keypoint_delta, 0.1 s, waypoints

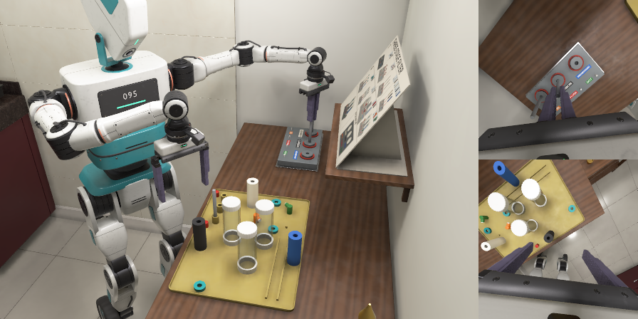R -167 733 1026, 0 100 0, -82 0 -58, 128. L 288 823 1644, -1 100 0, -76 -1 -65, 10. Base. Camera 985, -1 53 85, 100 1 0

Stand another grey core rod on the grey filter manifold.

R501499501 L499506500510500507494500493 B500500500
